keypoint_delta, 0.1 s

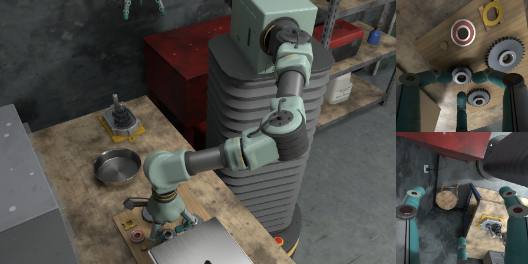R -207 625 1449, 0 100 0, 26 0 -97, 142, tips 0 -82 147, 71 41 147, -71 41 147. L -72 873 612, 0 100 0, -53 0 85, 38, tips 0 27 133, 24 -13 133, -23 -14 132. Base. Camera 1812, 1 65 76, 100 -1 0

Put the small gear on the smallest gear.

R500500500500500500500500500 L500517500497500503502500495t500500500i500499500m500499500 B500500500
